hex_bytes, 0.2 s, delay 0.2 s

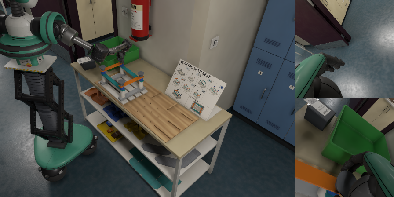R -207 1050 1720, 0 100 -1, -52 1 85, 47, tips 15 16 124, 23 78 125, 7 77 125, -10 40 66, -22 40 59. L -1096 889 1807, 0 100 0, -14 0 -99, 96, tips 15 12 123, 21 -106 124, 4 -106 125, -13 -107 122, -28 -104 102. Base. Camera 1220, 1 65 76, 100 -2 0

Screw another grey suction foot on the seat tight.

7FE8017FF8047E3342837800800800800800800800800800800800800800800800800800800800800800000800800800800800800800800800800800800800800800800800800
